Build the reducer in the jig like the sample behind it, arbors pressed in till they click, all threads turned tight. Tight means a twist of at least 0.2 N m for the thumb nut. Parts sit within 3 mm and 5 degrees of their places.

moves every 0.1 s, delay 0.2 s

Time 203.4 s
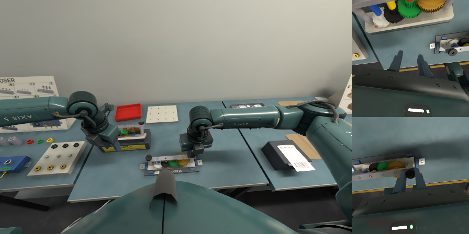C544 R519615310500600500599500516023e593555305 L443603310500600500595500468039e381530275

L548488493500507500500
L546495493500509499500
L542505494500510499500
L526521497500508499500
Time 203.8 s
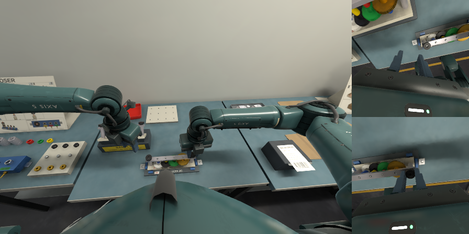C544 R519615310500600500599500516023e593555305 L463597307499600500590501457039e395526289

L510533500
L500532500
L500522500500500500500
L500511500
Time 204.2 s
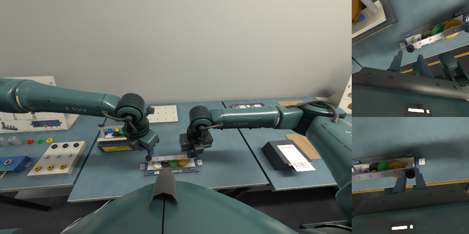C544 R519615310500600500599500516023e593555304 L473606306500600500586500449039e401532294

hold
hold
hold
L500505501
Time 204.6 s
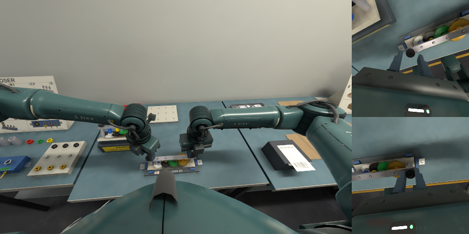C544 R519615310500600500599500516023e593555305 L473611306500600500586500449039e402533295

L500510501e503502502
L500513500
R500501500500504500500 L500511500500496499493
R500501500500523500500 L500507500499479499500
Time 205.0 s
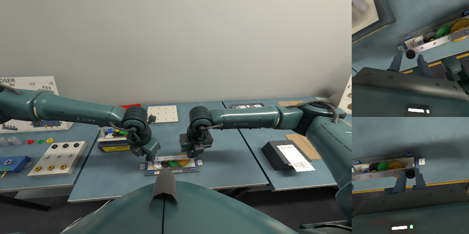C544 R519615310500600500599500516023e593555304 L473614306500600500586500449039e402535295

R500501500500544500500 L500502501500459500500
R500501500500555500500 L500500500500449500500
R500501500500558500500e500506499 L500500500500447500500
R500501500500558500500 L500500500500446500500e499503500
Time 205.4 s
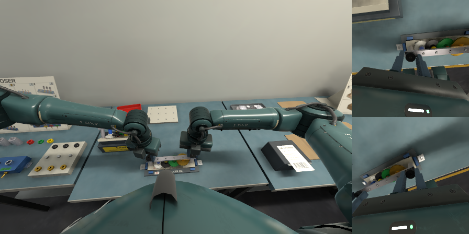C544 R519615310500600500594500466023e593558304 L473616306501600500600499494032e402538295

R500501500500558500500 L500500500500446500500
R499501500500558500500 L500500500500447500500
R499501501500559500500 L500500500500447500500
R499501501500559500500 L500500500500446500500e498504499
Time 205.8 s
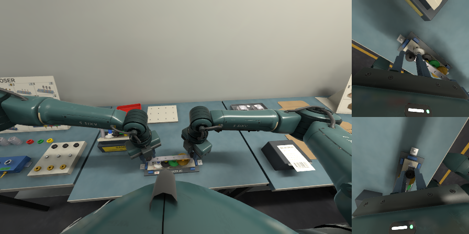C544 R519615310500600500539500408023e593560303 L473616306501600500576500565032e401539295

R499501501500559500500 L500500500500446500500
R499501500500558500500 L500500501500447500500
R499501500500558500500 L500501501500447500500
R499501500500558500500 L500500500500446500500e498504499
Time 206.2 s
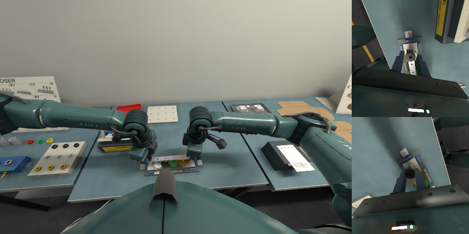C544 R519615310501600500458500409023e593565301 L473616306500600500509500600032e401542294

R499501500500559500500 L500500500500446500500
R499501500500558500500 L500500500500447500500
R499501500500558500500 L500500500500447500500
R499501500500558500500 L500500500500446500500e498503499
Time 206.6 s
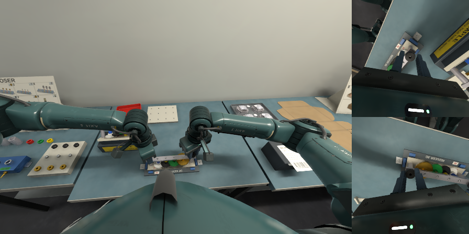C544 R519615310501600500405501470023e592570299 L473616306500600500438500578032e400544294

R499501500500558501500e498504498 L500500500500446500500
R499501500500559500500e500500500 L500500500500447500500
R499501500500555500500 L499500500500447500500
R499501500500535500500 L499501500500446500500
